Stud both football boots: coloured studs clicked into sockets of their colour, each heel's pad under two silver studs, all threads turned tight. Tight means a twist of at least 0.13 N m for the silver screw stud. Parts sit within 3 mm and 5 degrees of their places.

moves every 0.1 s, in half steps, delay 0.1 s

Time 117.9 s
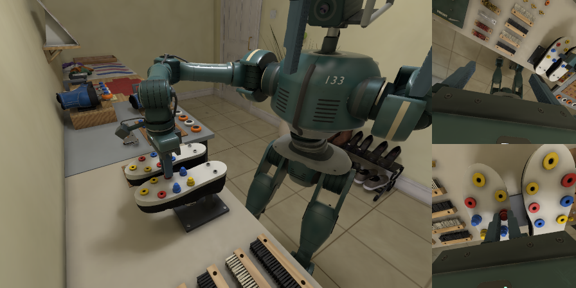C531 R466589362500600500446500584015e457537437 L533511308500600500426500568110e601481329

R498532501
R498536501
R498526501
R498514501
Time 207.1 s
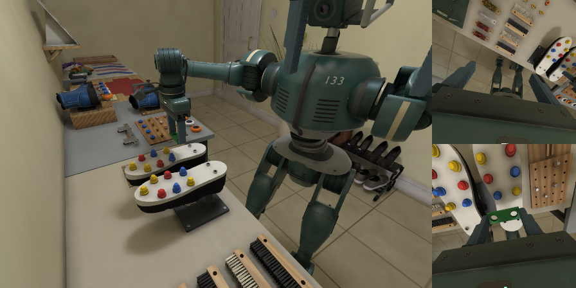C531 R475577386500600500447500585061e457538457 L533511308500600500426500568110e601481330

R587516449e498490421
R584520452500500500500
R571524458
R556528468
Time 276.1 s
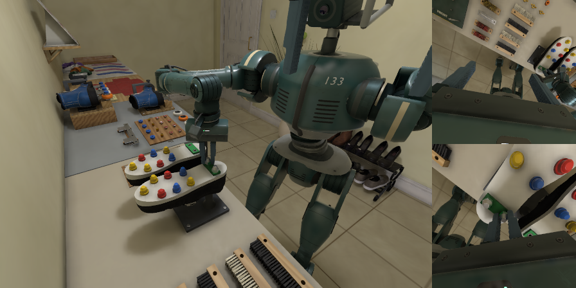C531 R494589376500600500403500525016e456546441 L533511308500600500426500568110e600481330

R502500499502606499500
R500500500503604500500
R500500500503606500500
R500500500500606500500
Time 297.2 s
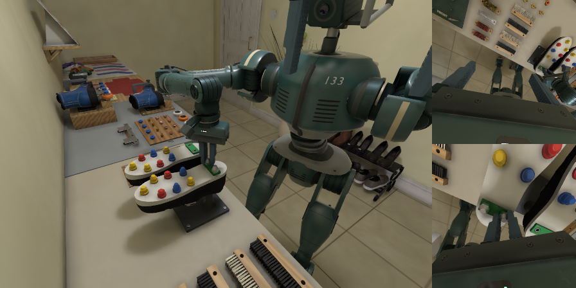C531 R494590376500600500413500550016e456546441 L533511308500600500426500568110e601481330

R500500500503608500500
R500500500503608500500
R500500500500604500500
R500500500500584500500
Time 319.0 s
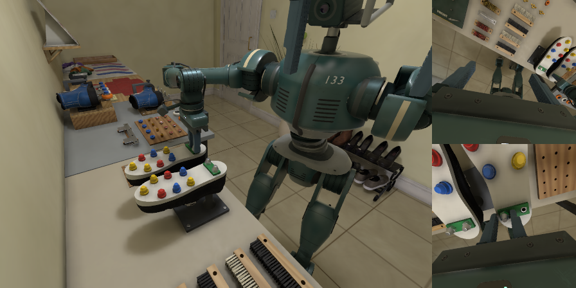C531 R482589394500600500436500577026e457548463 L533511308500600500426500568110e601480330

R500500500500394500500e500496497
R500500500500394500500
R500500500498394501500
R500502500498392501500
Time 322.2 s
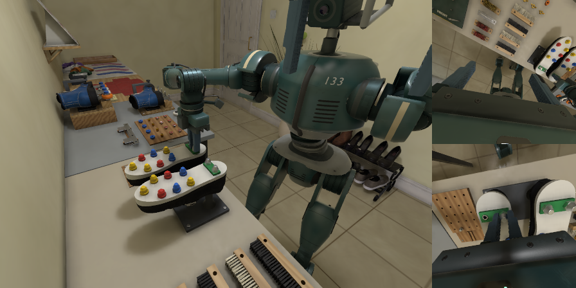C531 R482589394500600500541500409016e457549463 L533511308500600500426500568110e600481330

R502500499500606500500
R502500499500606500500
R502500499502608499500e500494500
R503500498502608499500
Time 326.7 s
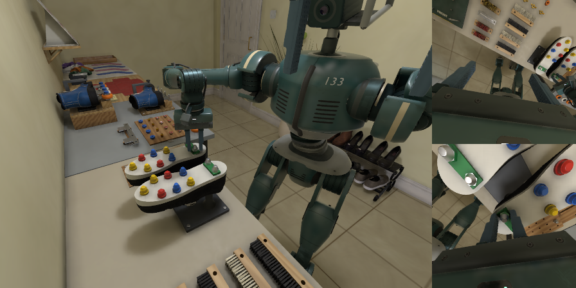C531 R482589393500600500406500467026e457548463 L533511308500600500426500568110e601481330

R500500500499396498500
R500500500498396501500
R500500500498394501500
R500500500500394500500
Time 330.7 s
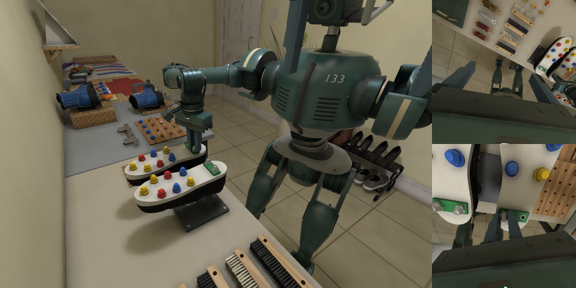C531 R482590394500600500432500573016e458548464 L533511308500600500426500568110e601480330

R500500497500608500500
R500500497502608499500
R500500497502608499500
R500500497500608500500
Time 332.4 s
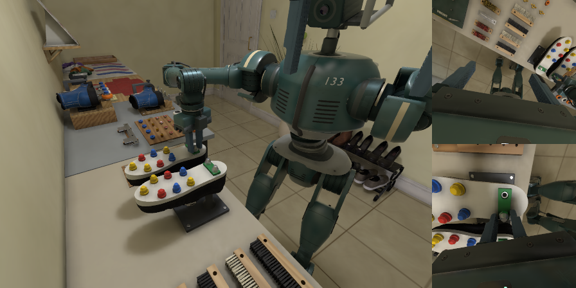C531 R482590394500600500566500575026e457547464 L533511308500600500426500568110e600481330

R500500500500416500500
R500500500498398501500
R500500500498394501500
R500500500500394500500e500496497
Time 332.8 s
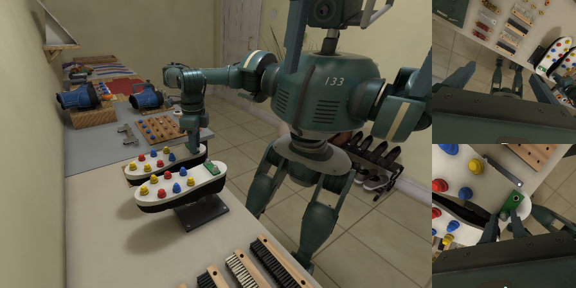C531 R482590394500600500501500600026e457548464 L533511308500600500426500568110e600481330

R500500500500394500500
R500502500498392501500
R500502500497394500500
R500500500500394500500
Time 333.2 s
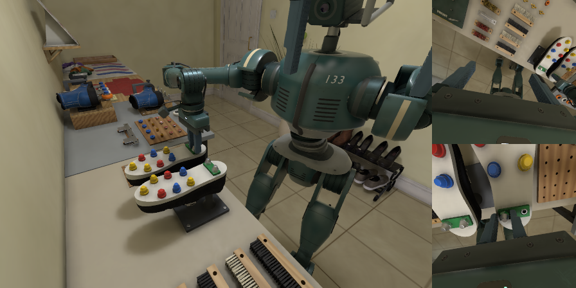C531 R482590393500600500428500570026e457548464 L533511308500600500426500568110e601480330

R500500500500394500500
R500500500498396501500e500496503
R500500500498394501500
R500498500500394500500
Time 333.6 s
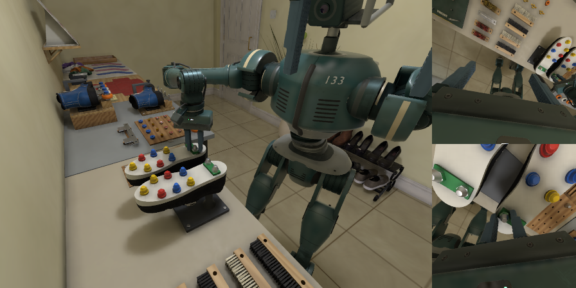C531 R482590394500600500400500497026e457548463 L533511308500600500426500568110e601481330

R500498500499394498500
R500500500499394498500
R500502500500396500500
R500500500498394501500e500496503
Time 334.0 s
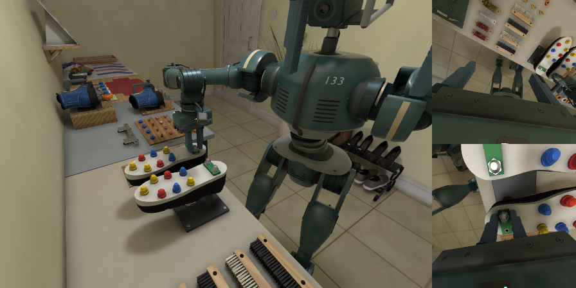C531 R482590394500600500433500426026e457549463 L533511308500600500426500568110e601481330

R500500500498394501500
R500500500500394500500
R500500500500392500500
R500500500500394500500
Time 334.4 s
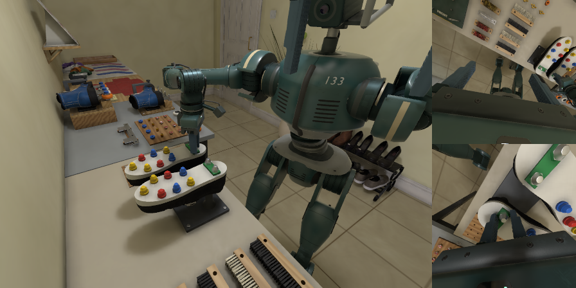C531 R482590393500600500507500400026e457549463 L533511308500600500426500568110e601481330

R500500500498394501500
R500500500498394501500e502496499
R500500500500394500500
R500502500500394500500
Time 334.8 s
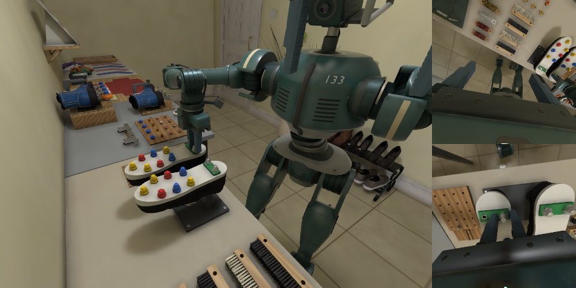C531 R482589393500600500577500436026e457549463 L533511308500600500426500568110e601480330

R500502500500400500500
R500498500500440500500
R500498500500478500500
hold
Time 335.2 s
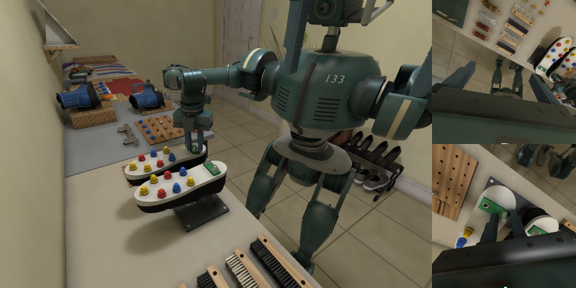C531 R482590394500600500598500479026e457549463 L533511308500600500426500568110e601480330

hold
R500500500500502500474
hold
hold
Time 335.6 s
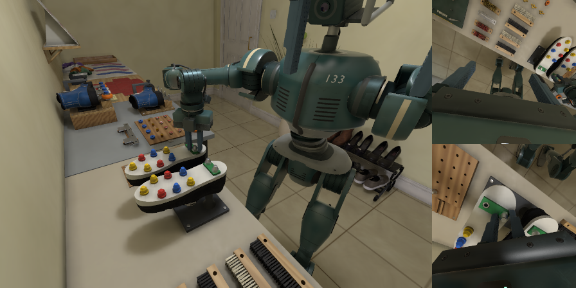C531 R482590394500600500598500478017e457549463 L533511308500600500426500568110e601480330

R502500499
R502500499499508498500
R502500499500546500500
R502500499500586500500e498494504
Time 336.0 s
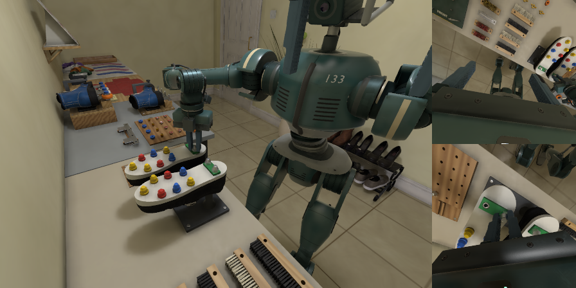C531 R482590394500600500593500464016e457550463 L533511308500600500426500568110e601480330

R502500499500604500500
R502500499502608499500
R502500499502608499500
R502500499500608500500
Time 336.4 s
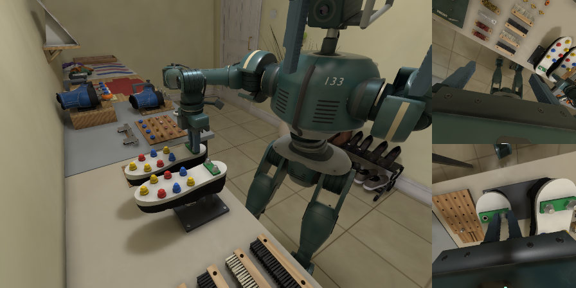C531 R482590394500600500539500408016e457549463 L533511308500600500426500568110e600481330

R502500499500610500500
R502500499500610500500
R502500499500610500500e500494503
R503500498502610499500
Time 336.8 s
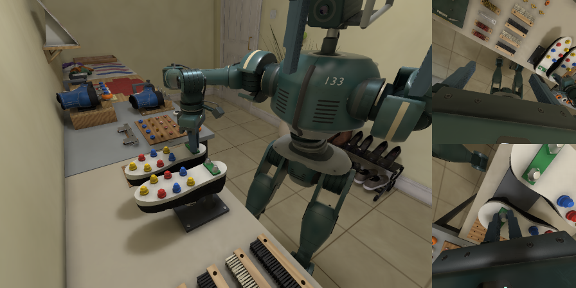C531 R482590394500600500458500409016e457549464 L533511308500600500426500568110e600481330

R503500498502608499500
R503500498500608500500
R503500498500608500500
R500500497500610500500
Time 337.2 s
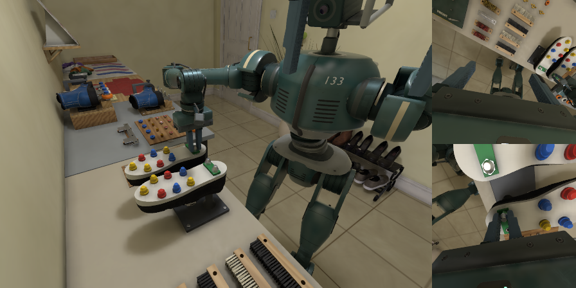C531 R482590394500600500405500469016e457548463 L533511308500600500426500568110e601481330

R500500497500608500500
R500500497500608500500e500494500
R500500497500610500500
R500500497500608500500
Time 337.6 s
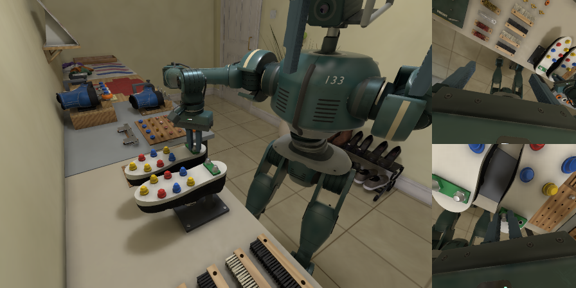C531 R482590394500600500412500548016e457548464 L533511308500600500426500568110e601480330

R500500497502610499500
R500500497502610499500
R500500497500608500500
R500500497500604500500e500494500
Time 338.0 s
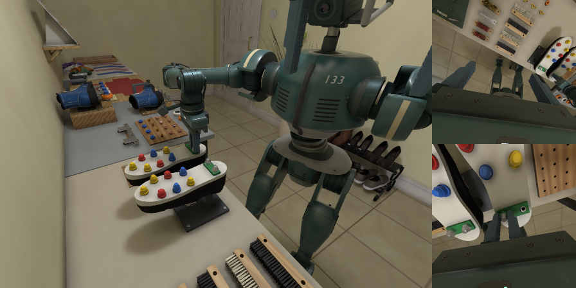C531 R482590394500600500476500597016e457548463 L533511308500600500426500568110e601480330

R500500497500586500500
R500500497500564500500
R499500498500536500500
hold
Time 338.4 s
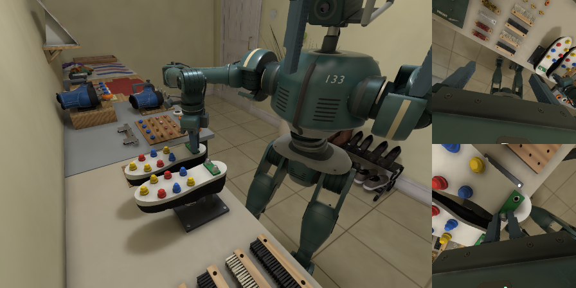C531 R482590394500600500520500598016e457547463 L533511308500600500426500568110e601480330

hold
R499500498500504500510
hold
hold
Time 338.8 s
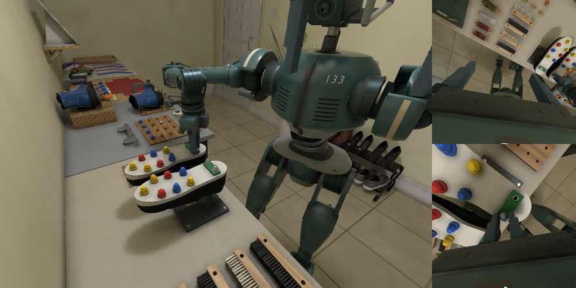C531 R482590393500600500523500597026e457548463 L533511308500600500426500568110e601480330

hold
R500496500
R498474501
R492452506499498498500
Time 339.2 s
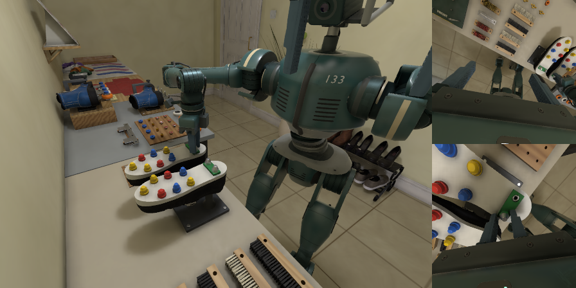C531 R482587393500600500524500597026e457547463 L533511308500600500426500568110e601480330

R463456523500488500500
R430472543500478500500
R413492554500474500500
R409508556498474501500
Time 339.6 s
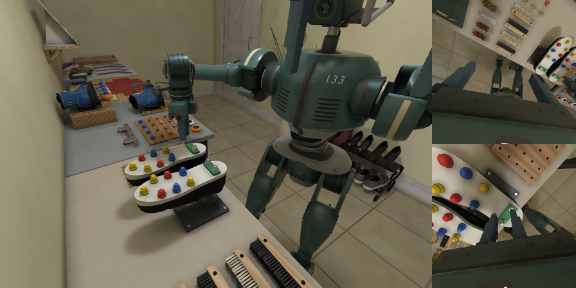C531 R469581401500600500511500599026e460545474 L533511308500600500426500568110e601480330

R408520554498474501500
R410530553500474500500
R411542552500474500500
R416554548500474503500
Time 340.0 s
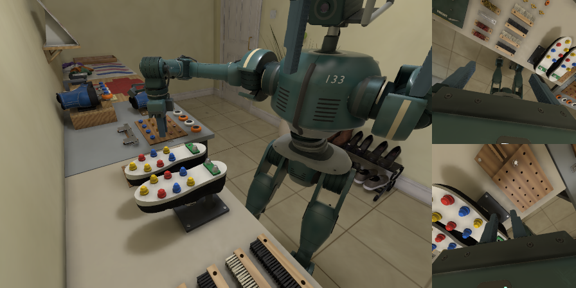C531 R449587413501600500491500600026e465545486 L533511308500600500426500568110e601480330

R425566544500474503500
R435576540500474503500
R449584531498474501500
R463586521498474501500
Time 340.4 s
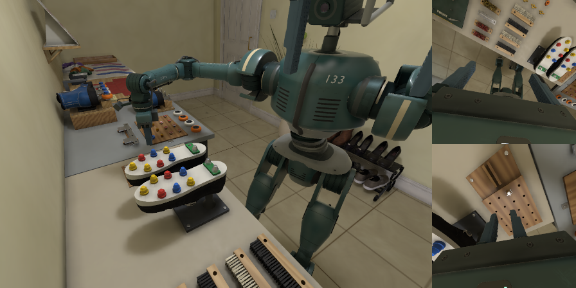C531 R434604422501600500471501596026e468546490 L533511308500600500426500568110e601480330

R478576511501472502500
R489560506501472502500
R497540502498474501500
R499522498498478501500
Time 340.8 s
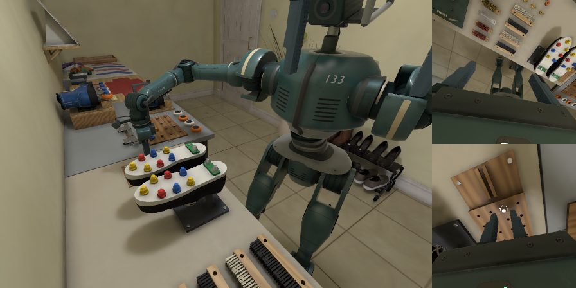C531 R431617424500600500452501588026e467549489 L533511308500600500426500568110e601480330

R500510500500486500500
hold
hold
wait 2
R499516498
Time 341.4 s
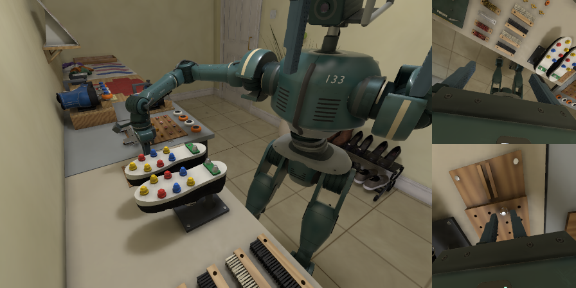C531 R431619424501600500447501585026e467549489 L533511308500600500426500568110e601480330

R499530498501500502500
R500530500
R500522500
hold
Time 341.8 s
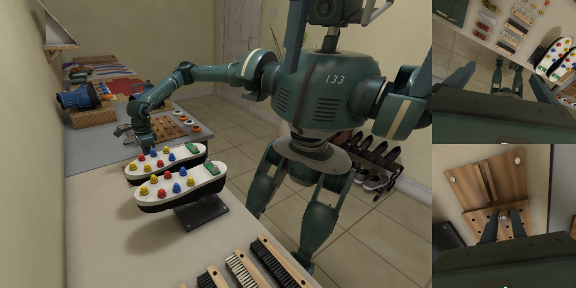C531 R431624424500600500447500585026e466551488 L533511308500600500426500568110e601480330

R500502500
hold
hold
R500500500500500500474
hold
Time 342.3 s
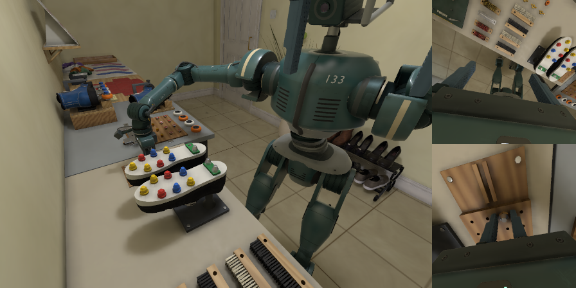C531 R431625424500600500447500585026e467551488 L533511308500600500426500568110e601480330

hold
hold
hold
hold
R500490500
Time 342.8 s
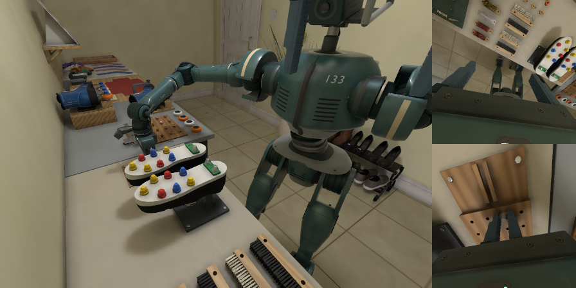C531 R431625424500600500447500585016e466551488 L533511308500600500426500568110e601480330

R500472500
R502452499500492500500
R504436499500478500500
R508430497500468500500
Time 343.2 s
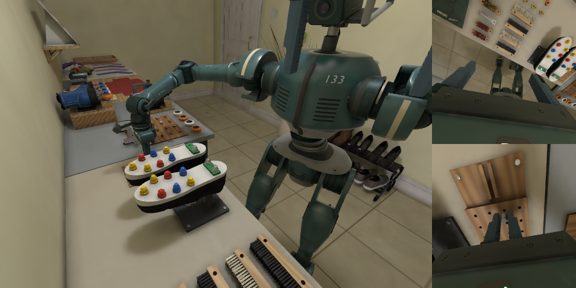C531 R431615424500600500440500580016e467549489 L533511308500600500426500568110e601480330

R512428493500466500500
R520428490500466500500
R531430484500464500500
R538436481500464500500
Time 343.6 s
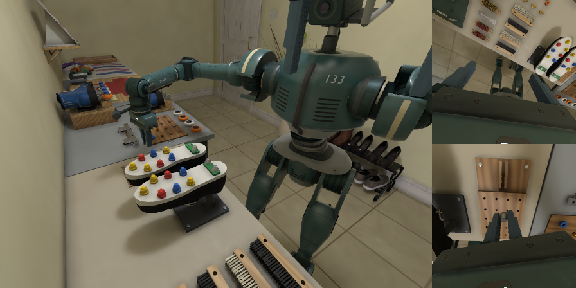C531 R435601422499600500423499564016e468547490 L533511308500600500426500568110e601480330

R543442477500466497500
R549448475500466497500
R554456472500466500500e492490486 Le500502500
R560462470500466500500
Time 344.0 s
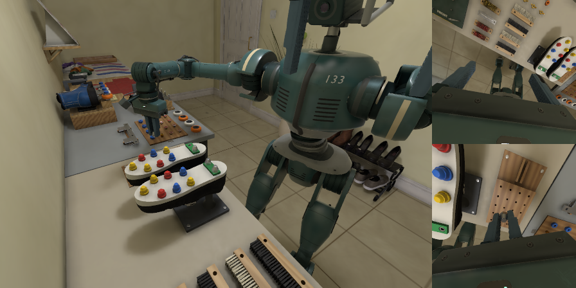C531 R447587416499600500408500539016e466545488 L533511308500600500426500568110e601480330

R563468467500466500500
R565474466500466500500
R565478466500466500500
R566484468502466499500
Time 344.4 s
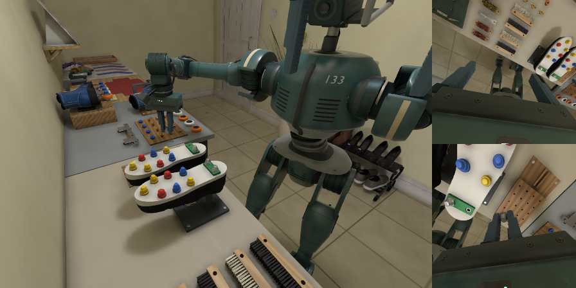C531 R461581409499600500401499513016e463544482 L533511308500600500426500568110e601480330

R563490467500464497500
R555498471499464498500
R545502476500466500500
R532504483500466500500e491496479
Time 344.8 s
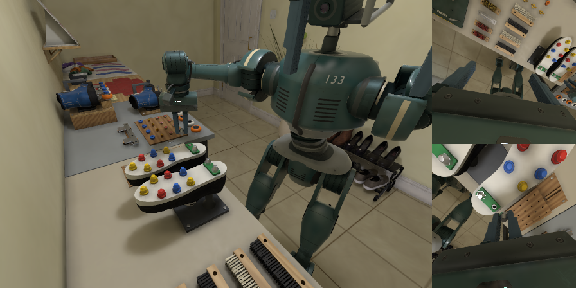C531 R473580402499600500401499486016e460545474 L533511308500600500426500568110e601480330

R518506491499466498500
R509506496499450498500
R503506498500420500500
R500504500500400500500
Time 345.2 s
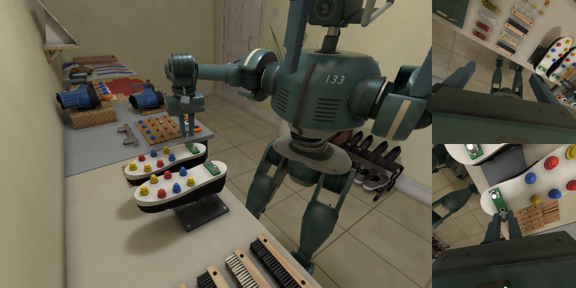C531 R476581401500600500416500446016e459545472 L533511308500600500426500568110e601480330

R498502501500394500500
R498504501498394501500
R500504500498392501500
R500504500500392500500e500498503
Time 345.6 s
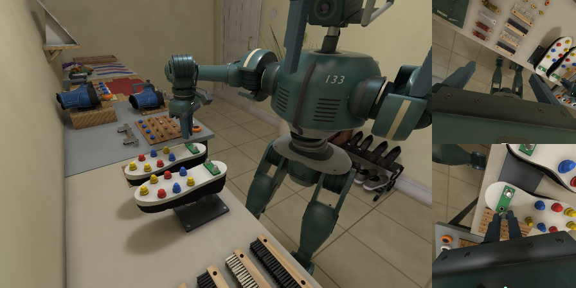C531 R476582401500600500482500402016e460546472 L533511308500600500426500568110e601480330

R500504500500394500500
R500504500500392500500
R500504500500392500500
R500504500500418500500
